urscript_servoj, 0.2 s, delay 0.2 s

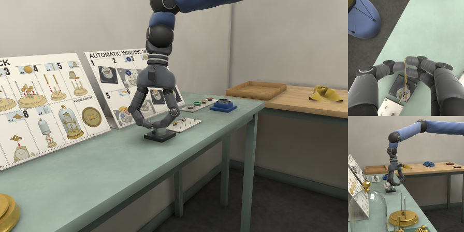R joints 98 24 -107 87 -66 21 117, 825 -15 65, -12 26 -96, 80 60 6, 0, tips 0 -13 159, 15 7 161, -15 10 161. Torso joints 686. Base. Camera 256 433 314, 70 -66 -29, -69 -72 -2
servoj([1.7090, 0.4248, -1.8628, 1.5099, -1.1566, 0.3649, 2.0480])
rq_move(255)
set_thumb([0.000, -0.013, 0.159])
set_index([0.015, 0.007, 0.161])
set_middle([-0.015, 0.010, 0.161])
set_torso([0.686])
set_base([0.000, 0.000, 0.0000])

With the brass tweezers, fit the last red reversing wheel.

servoj([1.7369, 0.4572, -1.8753, 1.5244, -1.1832, 0.4040, 1.9427])
set_thumb([0.000, -0.010, 0.158])
set_index([0.015, 0.005, 0.159])
set_middle([-0.015, 0.008, 0.159])
set_base([0.000, 0.000, 0.0002])
